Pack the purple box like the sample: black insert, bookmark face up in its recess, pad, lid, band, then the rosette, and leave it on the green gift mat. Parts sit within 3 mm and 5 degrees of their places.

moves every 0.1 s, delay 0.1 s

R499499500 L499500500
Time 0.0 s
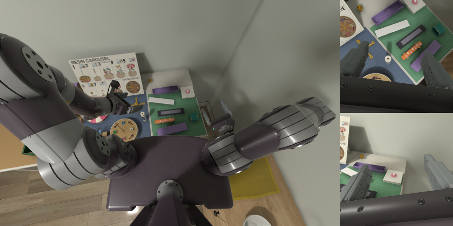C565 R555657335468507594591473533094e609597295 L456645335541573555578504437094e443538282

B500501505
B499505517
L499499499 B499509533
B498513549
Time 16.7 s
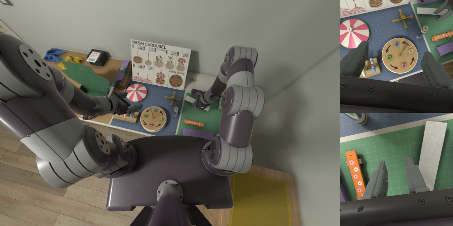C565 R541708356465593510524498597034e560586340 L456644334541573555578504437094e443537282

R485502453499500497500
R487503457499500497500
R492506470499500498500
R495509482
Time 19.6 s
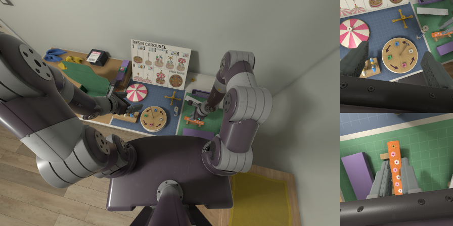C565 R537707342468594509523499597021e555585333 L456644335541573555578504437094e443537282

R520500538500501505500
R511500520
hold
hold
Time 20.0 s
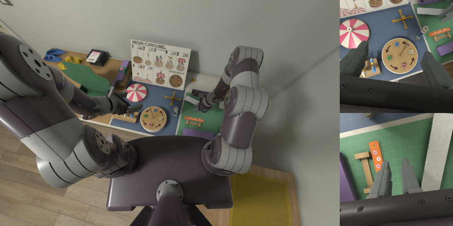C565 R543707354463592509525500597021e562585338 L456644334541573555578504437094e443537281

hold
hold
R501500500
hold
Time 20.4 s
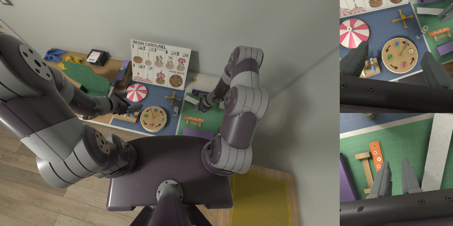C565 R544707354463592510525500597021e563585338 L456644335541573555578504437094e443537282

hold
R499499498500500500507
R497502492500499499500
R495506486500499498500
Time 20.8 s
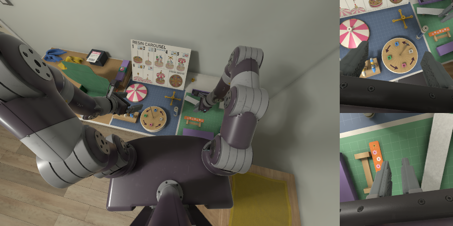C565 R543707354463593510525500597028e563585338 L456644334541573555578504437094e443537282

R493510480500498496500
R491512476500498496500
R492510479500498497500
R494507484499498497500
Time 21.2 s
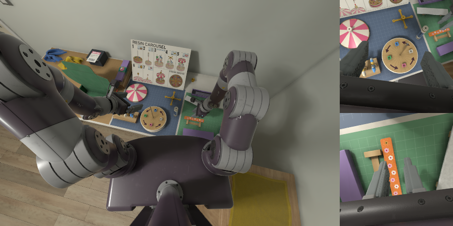C565 R540712345468594508522499597028e559588336 L456644335541573555578504437094e443537282

R497504491
hold
hold
hold
R501507499
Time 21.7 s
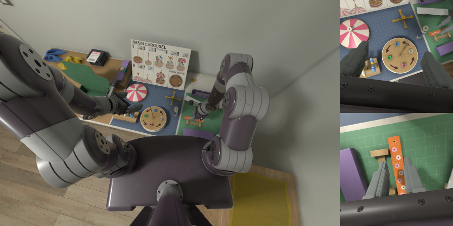C565 R539713343469595507521499598028e557589335 L456644335541573555578504437094e443537282

R501515499
R501518499
R501515499501501500500
R501509499
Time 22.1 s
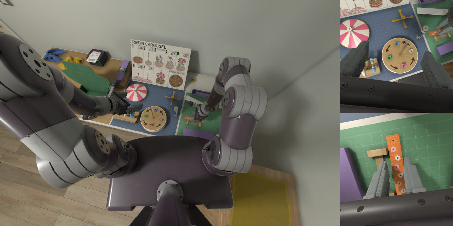C565 R540719343469595507521500598028e557595336 L456644335541573555578504437094e443537282

hold
R500502499500500500492
hold
hold
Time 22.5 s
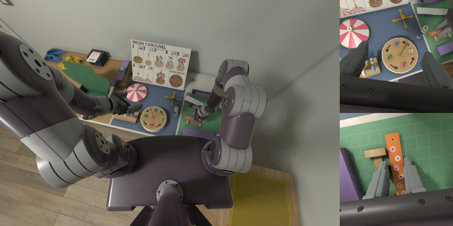C565 R540721343469595508521499598028e558597337 L456644335541573555578504437094e443537282

hold
hold
hold
R501496500
R501489500
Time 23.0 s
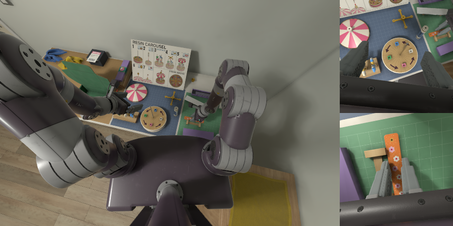C565 R540720343469595507521499598021e558597337 L456644335541573555578504437094e443537282

R500481500501501500500
R499477499500502500500
R498483497
R497492496
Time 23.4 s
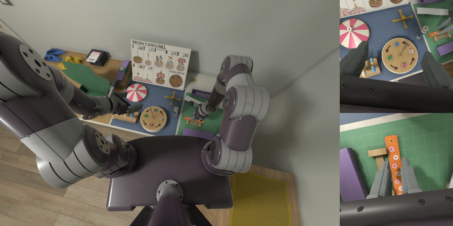C565 R540714342469595508523499597020e557590335 L456644335541573555578504437094e443537282

R498497497
hold
hold
hold
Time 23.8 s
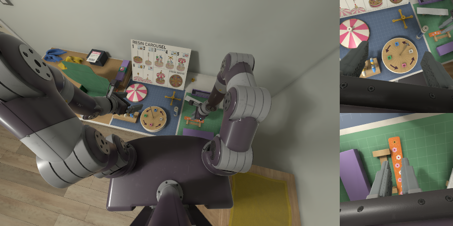C565 R539712342469595508523499597020e557588334 L456644335541573555578504437094e443537282

R493501501500500499513
R486503503500500498500
R478506504500500497500
R474508505499500496500
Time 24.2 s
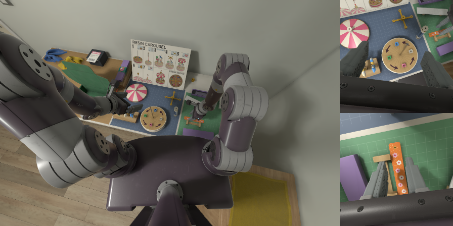C565 R535713343471595508523499597033e553589335 L456644335541573555578504437094e443537282

R478512505499500496500
R485515503
R494515501
R499512499
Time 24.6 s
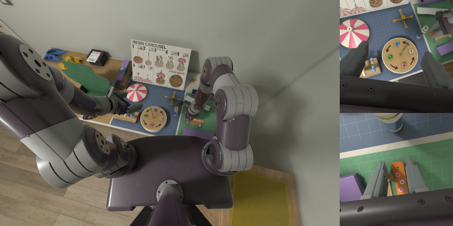C565 R527719345475597506523500597033e542593336 L456644335541573555578504437094e444537282

R501507499
hold
R500499499
R500499499500500500487
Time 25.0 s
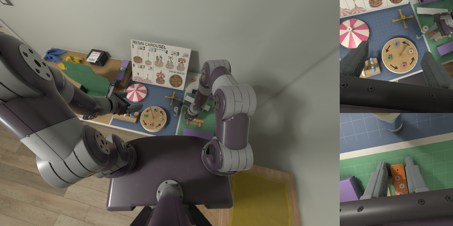C565 R527722345475597507523499597033e542597336 L456644335541573555578504437094e443537282

hold
hold
hold
hold
R500500499501500500496
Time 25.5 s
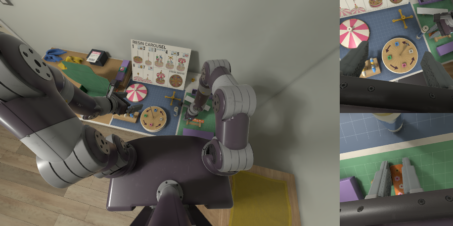C565 R527721345475597507523499597023e542597336 L456644335541573555578504437094e443537282

hold
R500500499500500500500
hold
hold
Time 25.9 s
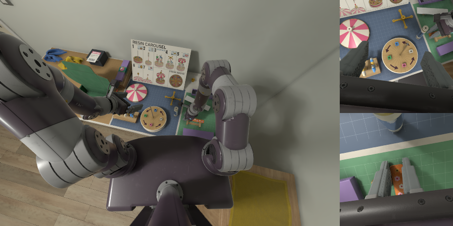C565 R527721345475597507523499597023e542597336 L456644335541573555578504437094e443537282

R500491499
R501481500
R503471505
R507466512500500501500
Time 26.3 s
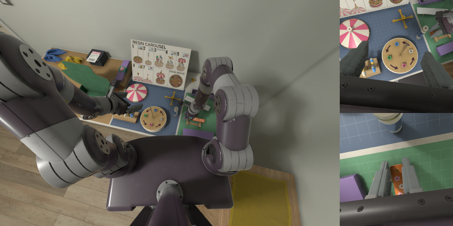C565 R527716345475597507523499597023e542593335 L456644335541573555578504437094e443537282

R514473524500500502500
R520486534500501503500
R524495540501501504500
R525499542501501504500
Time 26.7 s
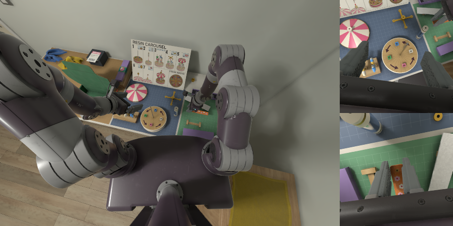C565 R533707357472596508524499597023e548584339 L456644335541573555578504437094e443537282

R525500542502500503500
R524500542502500503500
R523500540502501503500
R521501535501501503500
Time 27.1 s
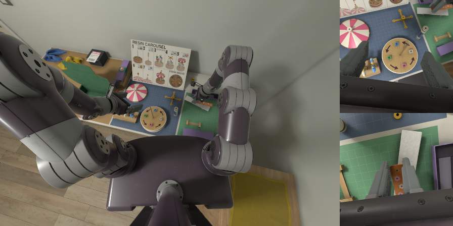C565 R544708374467594509524499597023e558588343 L456644334541573555578504437094e443537282

R516500527
R511500517501500501500
R505499508
hold
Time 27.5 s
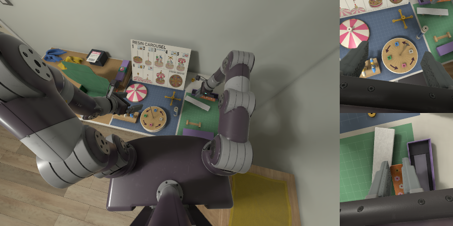C565 R550708384464593510525499597023e563594344 L456644334541573555578504437094e443537281

hold
hold
R500499508
R501500518
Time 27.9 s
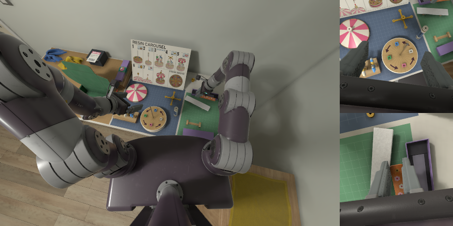C565 R550708385465593510525499597023e563595344 L456644334541573555578504437094e443537282

R502502526
R502505527501501500500
R501510518
R500515507
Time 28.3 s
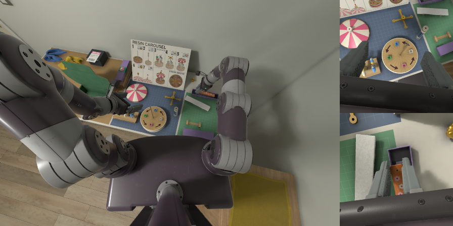C565 R551710395464593510525499597023e563602345 L456644334541573555578504437094e443537281

R500513500
R501507499
R501503498
R501501499
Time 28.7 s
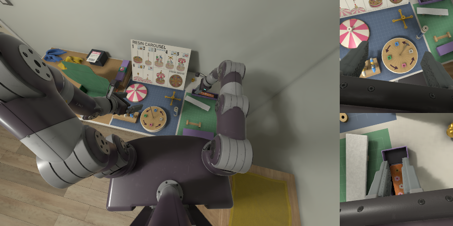C565 R551715396464593511526499597023e563608345 L456644334541573555578504437094e443537281

hold
R500499499500500500510
R500499499500500500506
hold
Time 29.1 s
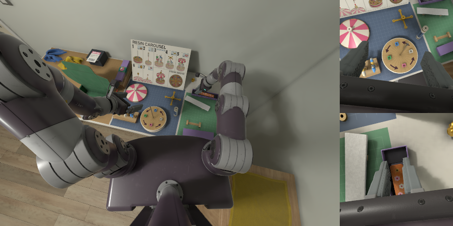C565 R551715396465593511526499597032e563609345 L456644334541573555578504437094e443537282

hold
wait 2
R499491497
R496484493501502500523
R489487484500508499500
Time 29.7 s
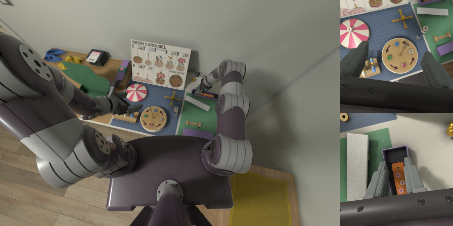C565 R551713396465593511526498597029e563608345 L456644334541573555578504437094e443537281

R482494473499513499500
R480499468499514499500
R481500469500514499500
R487501476500511499500
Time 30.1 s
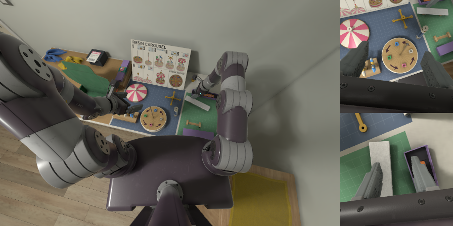C565 R544711385468593517543498590052e559596345 L456644334541573555578504437094e443537282

R491500483499507500500
R495500490499504500500
hold
hold
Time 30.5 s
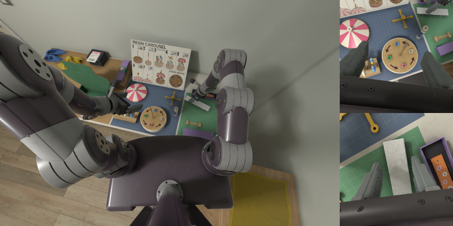C565 R540711379471594519552498586052e555592344 L456644334541573555578504437094e443537282

hold
R502506498
R503512498
R502514498
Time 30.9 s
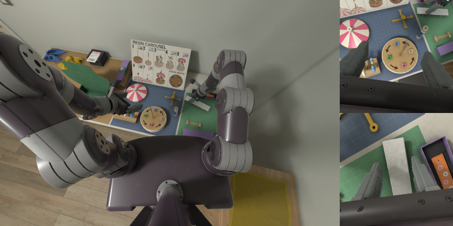C565 R541713379471594519551498586052e555593344 L456644334541573555578504437094e443537282

R501512498
R500507499
R500502499
hold
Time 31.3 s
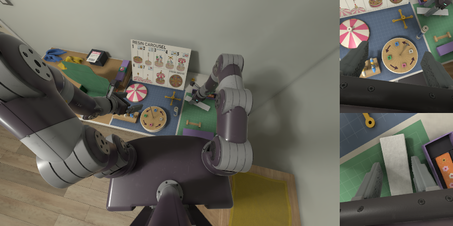C565 R541718379471594519551499586052e556598345 L456644334541573555578504437094e443537282

R500499499500500500486
hold
hold
hold
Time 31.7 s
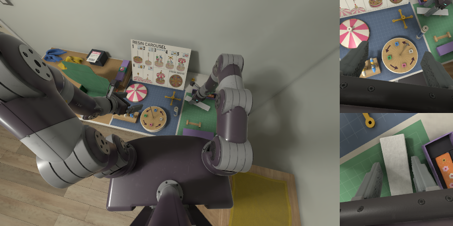C565 R541718379471594519551499586052e556598345 L456644334541573555578504437094e443537282

hold
hold
hold
hold
R501488500501499500500
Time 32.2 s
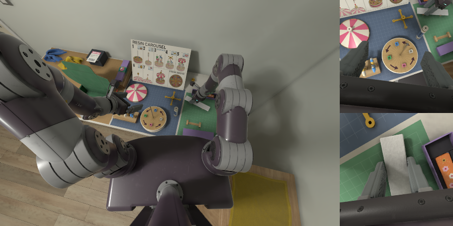C565 R541718379471594519551499586039e556598345 L456644334541573555578504437094e443537282

R503479500502498500500
R511477503504493501500
R519481505506488501500
R523489507508485501500
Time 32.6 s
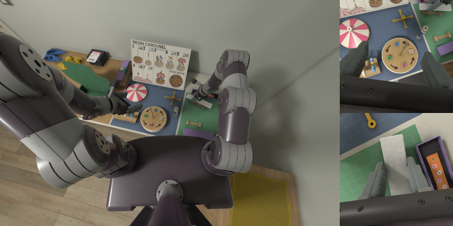C565 R545710380469593521545495589039e558593343 L456644334541573555578504437094e443537282

R522496507508485501500
R518499506507488501500
R512500503505493501500
R506499501502497500500
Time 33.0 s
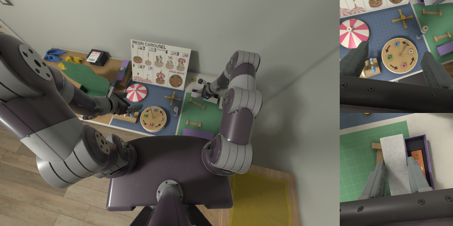C565 R553708383463590524527486595039e566593342 L456644334541573555578504437094e443537282

R501499500501499500500
hold
R500499499500500500500
hold
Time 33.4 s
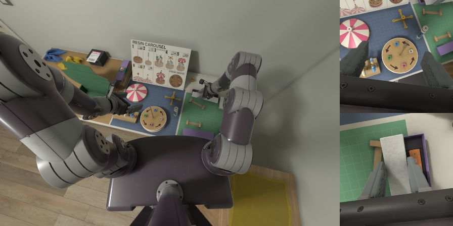C565 R554709383463589525526484595039e568594341 L456644334541573555578504437094e443537282

hold
R501499506
R502499514
R503500522
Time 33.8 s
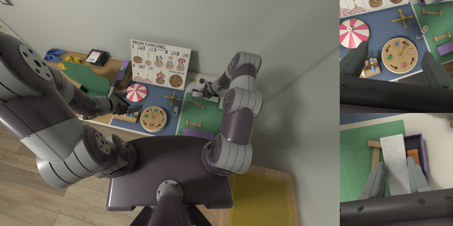C565 R554708385463590524526485595039e568594342 L456644334541573555578504437094e443537282

R505501527500500500500
R504506521
R502510510
R500509502
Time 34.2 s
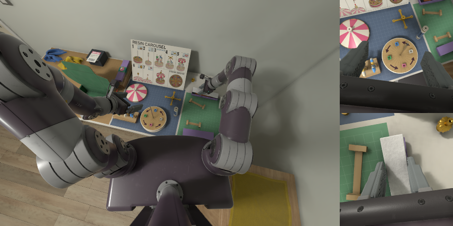C565 R556711394462590524525485596039e568600343 L456644334541573555578504437094e443537281

R500505498500500500500
R500503498498500501500
R501503498495499501500
R501505499492499502500
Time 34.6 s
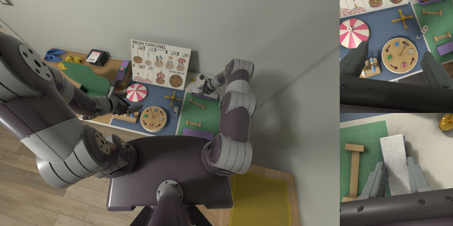C565 R556713394462590522525488596039e568604344 L456644334541573555578504437094e443537282

R501505500490499502500
hold
R500500499498500501508
hold
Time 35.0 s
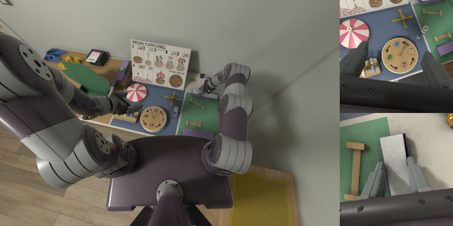C565 R556715394459591512524498597042e568610344 L456644334541573555578504437094e443537281

R500499499500500500500
R500499499
hold
hold
R502498498499500498508
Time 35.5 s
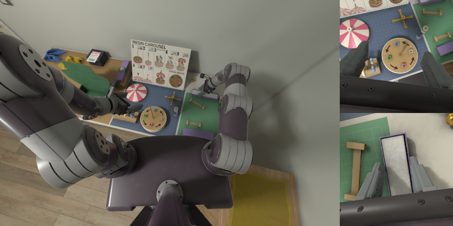C565 R556715394459591511524499597047e568611344 L456644334541573555578504437094e443537282

R505498498499501496500
R506500498499501496500
R506504497499500496500
R505506498
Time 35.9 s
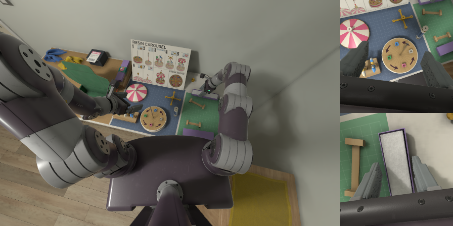C565 R558715394464593510525499597055e568610344 L456644334541573555578504437094e443537282

R502506498
R501503498
hold
R500499499
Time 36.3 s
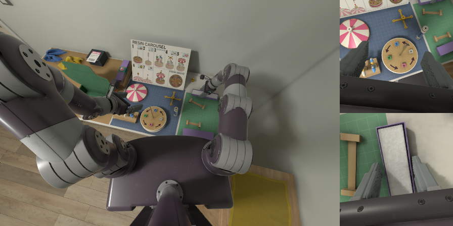C565 R560718393465593510525499597055e568612344 L456644334541573555578504437094e443537281

R499499499500500500490
hold
hold
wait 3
R500490499
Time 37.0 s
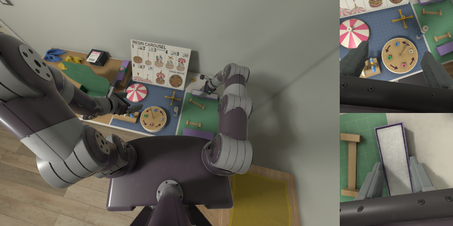C565 R559718394465593510525499597046e568612344 L456644334541573555578504437094e443537282

R501480497
R503472487
R505472475
R508480463
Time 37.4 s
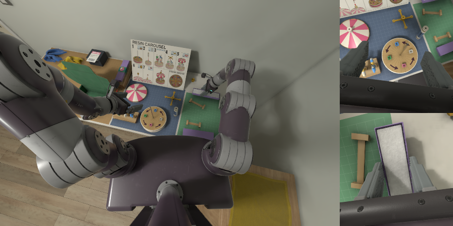C565 R560710390465593510525499597046e568603343 L456644334541573555578504437094e443537281

R510491456
R513498453
R516500454
R520501455500499500500
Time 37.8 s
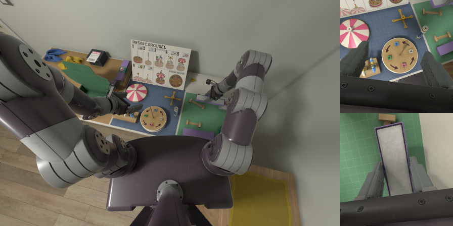C565 R565706373465593510525499597046e574591339 L456644334541573555578504437094e443537282

R523502457
R526503458499499500500e529497487 Le500500499
R526506461
R522515469
